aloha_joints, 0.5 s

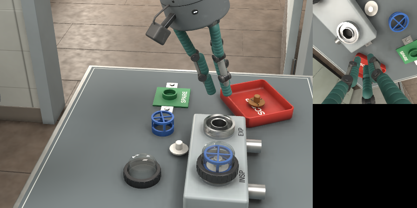R joints 3 -36 17 111 -19 41 -66, 570 197 92, 29 9 -95, -95 -7 -29, 20. Torso joints 696. Camera 558 -514 505, -12 83 -54, 99 13 -2
[0.047, -0.630, 0.289, 1.942, -0.324, 0.718, -1.159, 0.15, 0.696]

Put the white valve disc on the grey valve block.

[0.131, -0.683, 0.096, 2.348, -0.353, 0.489, -0.961, 0.15, 0.696]
